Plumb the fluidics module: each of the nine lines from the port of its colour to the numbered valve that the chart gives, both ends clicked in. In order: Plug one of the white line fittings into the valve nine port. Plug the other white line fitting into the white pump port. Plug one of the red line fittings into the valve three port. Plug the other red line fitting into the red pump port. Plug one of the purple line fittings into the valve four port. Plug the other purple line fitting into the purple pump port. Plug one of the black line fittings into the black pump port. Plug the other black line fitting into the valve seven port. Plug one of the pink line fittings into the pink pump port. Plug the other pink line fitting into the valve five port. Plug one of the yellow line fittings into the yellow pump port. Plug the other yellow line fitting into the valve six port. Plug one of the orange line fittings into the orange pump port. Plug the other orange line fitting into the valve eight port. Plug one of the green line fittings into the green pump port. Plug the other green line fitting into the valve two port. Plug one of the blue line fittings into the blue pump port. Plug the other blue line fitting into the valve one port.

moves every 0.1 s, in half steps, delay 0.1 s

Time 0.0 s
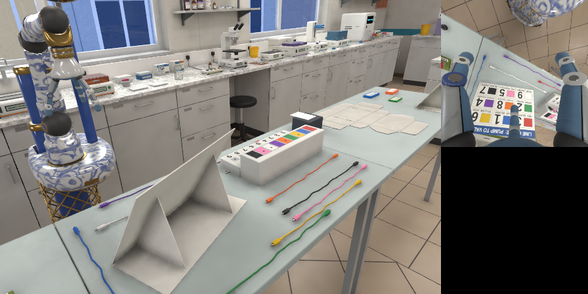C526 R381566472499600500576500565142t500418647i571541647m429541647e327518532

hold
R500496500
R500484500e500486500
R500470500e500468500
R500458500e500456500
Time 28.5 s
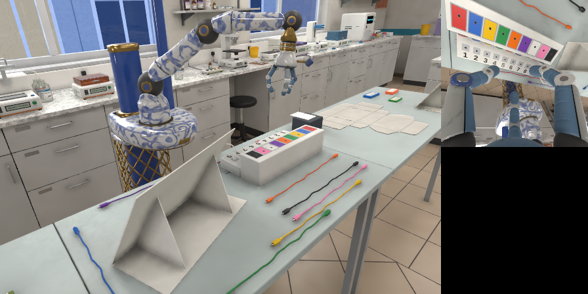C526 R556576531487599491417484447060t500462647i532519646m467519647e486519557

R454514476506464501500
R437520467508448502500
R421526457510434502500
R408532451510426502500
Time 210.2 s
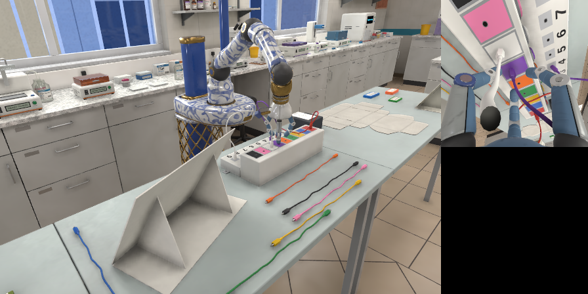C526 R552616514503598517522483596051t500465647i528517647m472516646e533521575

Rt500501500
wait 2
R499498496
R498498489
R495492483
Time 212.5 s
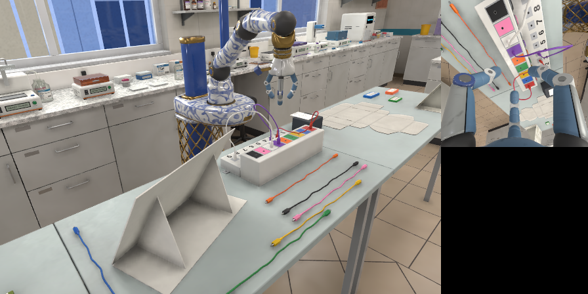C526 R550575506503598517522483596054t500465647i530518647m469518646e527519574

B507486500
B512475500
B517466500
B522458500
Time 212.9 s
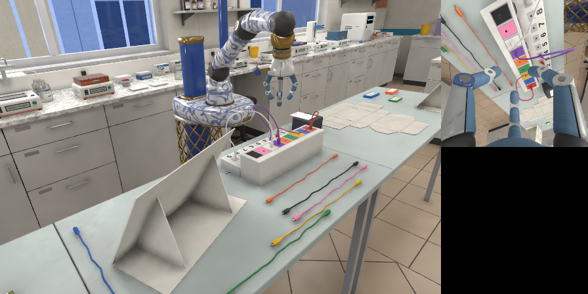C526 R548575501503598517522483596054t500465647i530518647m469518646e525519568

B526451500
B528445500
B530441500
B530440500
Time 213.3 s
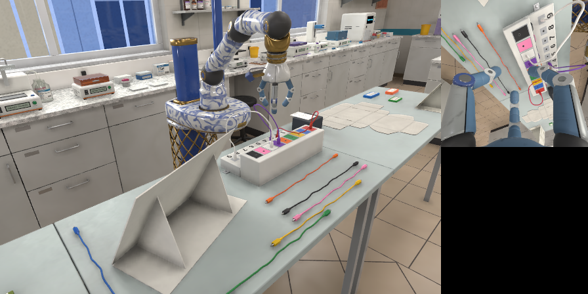C526 R540575480503598517522483596054t500465647i530518647m469518646e517519547

B531440500
B530442500
B528444500
B525449500
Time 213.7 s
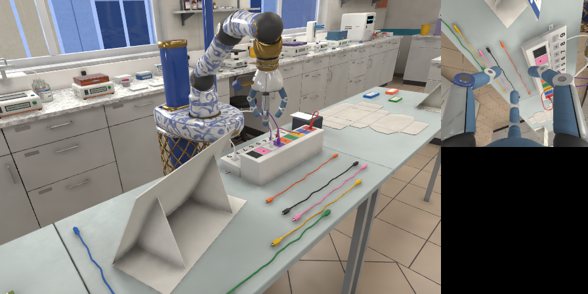C526 R529575453503598517522482596054t500465647i530518647m469518646e506519521

B523456500
B519465500
B513474500
R501498504 B508484500
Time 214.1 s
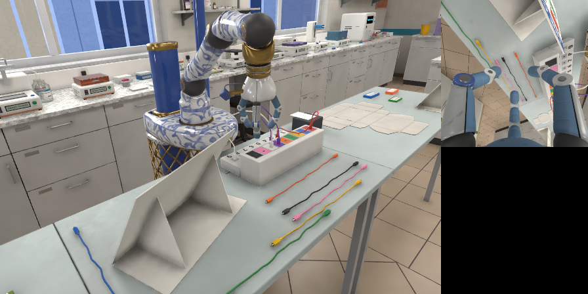C526 R521576433503598517522482596054t500465647i530518647m469518646e498519501

B503493500
hold
hold
hold
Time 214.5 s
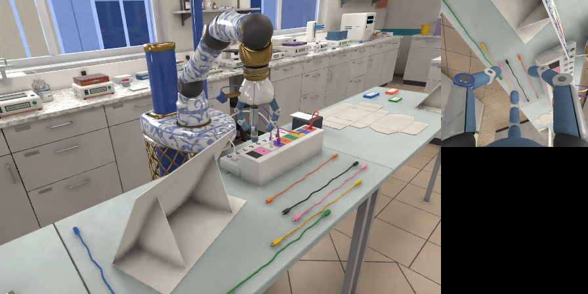C526 R519576429503598517522482596054t500465647i530518647m469518646e496519497

hold
hold
R502498502
R509494504500504500500
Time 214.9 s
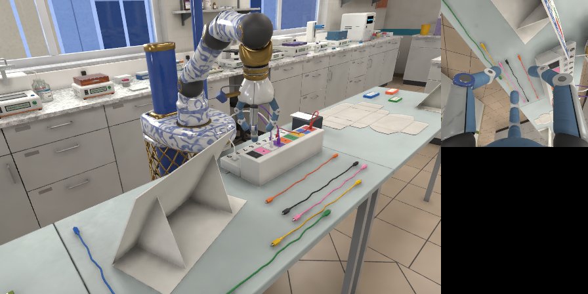C526 R519575429503598517522483596054t500465647i530518647m469518646e496519497

R521490508498508502500
R541494519497514504500
R561504529495518503500
R581524535495524503500
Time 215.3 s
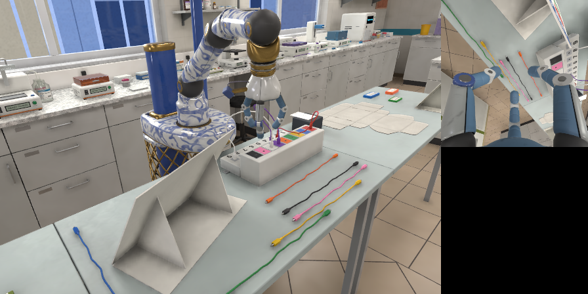C526 R525574432503599516530484594054t500465647i530518647m469518646e498518499

R586544538495528505500
R579570534493530505500
R564590527493530505500
R543606519493530503500e542514523
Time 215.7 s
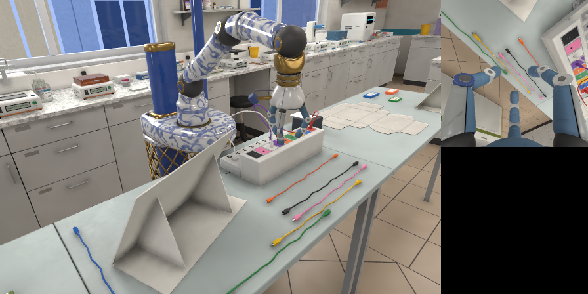C526 R542586439502599510549490587054t500465647i530518647m469518646e507517506

R528616512493530503500
R516622509491530502500
R509624506491530502500
R505624503494526501500
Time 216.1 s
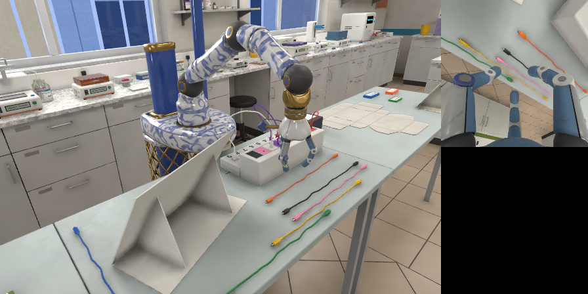C526 R548611441501600505567496574054t500465647i530518647m469518646e515521509

R504620503496522501500e530548492
R500608502496514501500e526548491
R500588502496508499500e520542490
R500562500
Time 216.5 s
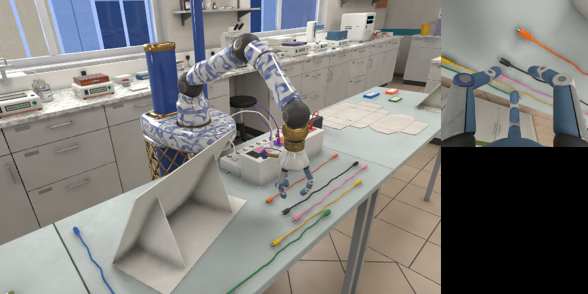C526 R548635442500600502576499565054t500465647i530518647m469518646e521531507

R500538500498502500500
R500518500
hold
hold
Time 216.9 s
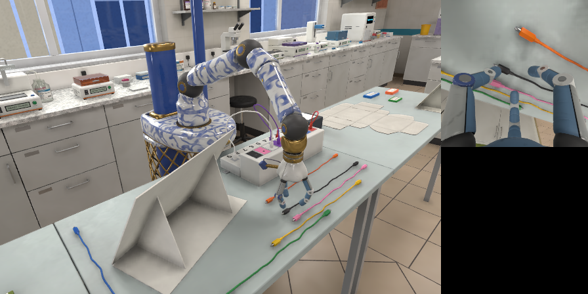C526 R548642442500600501577499563054t500465647i530518647m469518646e523536505

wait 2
Rt500492500i491495500m509495501
Ri493496502m507496502
Rt500493500i493496502m507496502
Ri491495500m509495500
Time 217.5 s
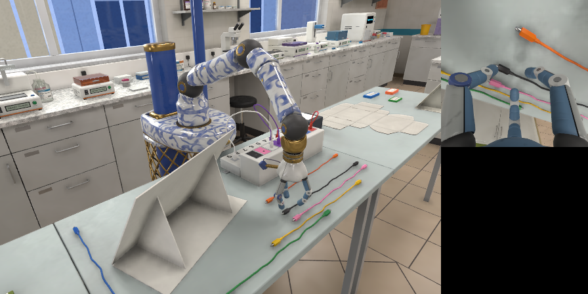C526 R548642442500600501577499563050t500459647i525514648m475514648e523536505

Ri490494499m510494499
Ri491495498m509495498
Ri495497499
hold
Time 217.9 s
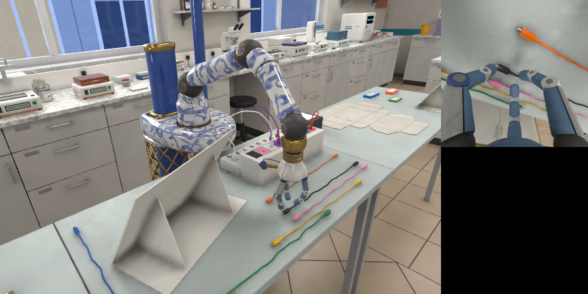C526 R548642442500600501577499563036t500457647i515509647m485509647e523536505

Rm501499500
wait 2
R501506496500498500500
R503512495
R503516496500498500500
R502516498
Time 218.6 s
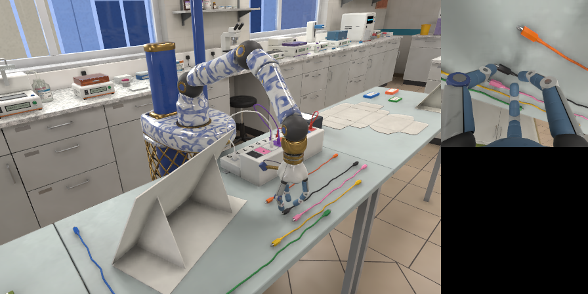C526 R548643441500600501577499564034t500457647i513508647m486508647e523537505

R500514500
R500512500
R500510500
R500510500
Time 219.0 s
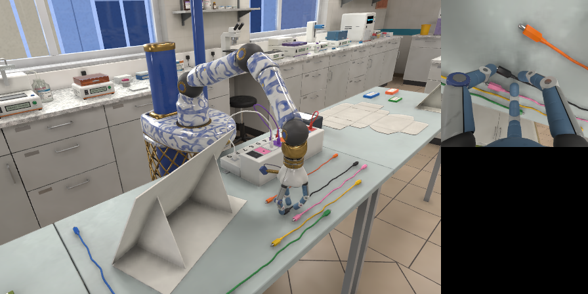C526 R548647441500600501576499565034t500457647i513508647m486508647e523539504

hold
Rt500502500
Rt500503499
hold
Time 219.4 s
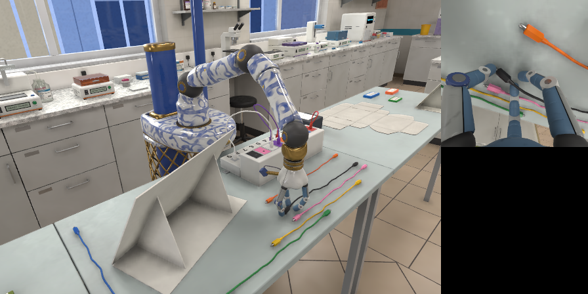C526 R548648441500600501576499565034t500456647i513508647m486508647e523540503

Rt500503499
Rt500501500
Rt500499501
Rt500498502i498499500m502499500
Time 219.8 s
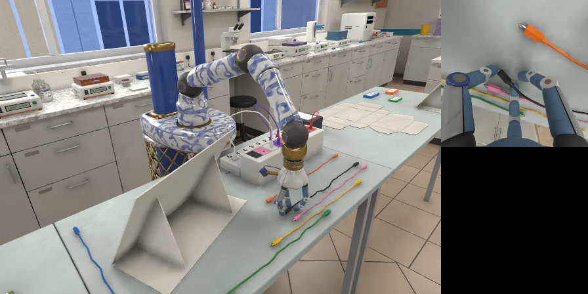C526 R548648441500600501576499565032t500459646i513508647m486508647e523540503

Rt500496502i494496500m507496500
hold
Rt500498500
Rt500500499
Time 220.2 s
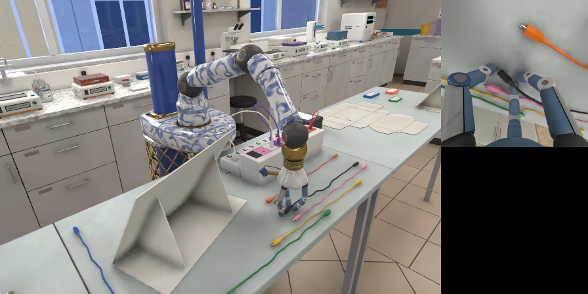C526 R548648441500600501576499565028t500455648i509505647m491505647e523540503

Rt500501499
Rt500502499
hold
hold
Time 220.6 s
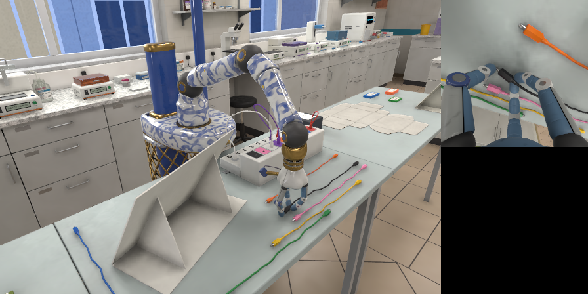C526 R548648441500600501576499565025t500456647i508504647m493504647e523540503

Rt500501500
Rt500501500
Rt500502500
hold
Rt500502500
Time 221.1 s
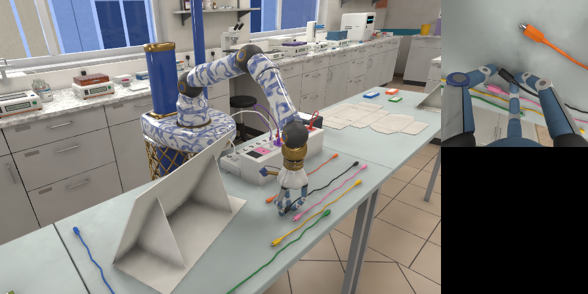C526 R548648441500600501576499565024t500457647i508504647m493504647e523540503

R502500502494500507500t500502499
R503500505481500523500t500501499
R508498510468500538500t500499500
R510496510459500549500
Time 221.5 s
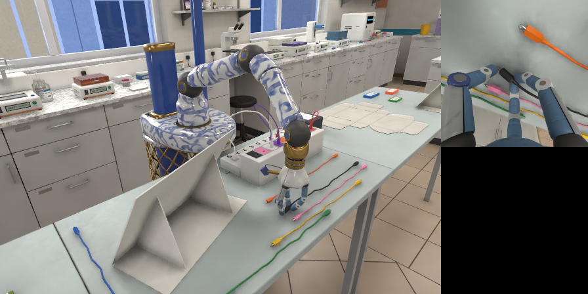C526 R548648441493600496576508564023t500459646i508504647m493504647e527540507

R510494510454500554500t500498501
R509492508452500554500e571594600
R509490508457498548500
R507490506465498540500
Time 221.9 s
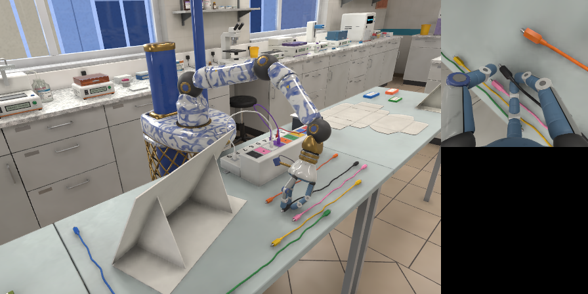C526 R549646442460585467565552555024t500457647i508504647m493504647e542553526

R504492503476500528500
R502496502487500514500
R500498500495500505500
hold
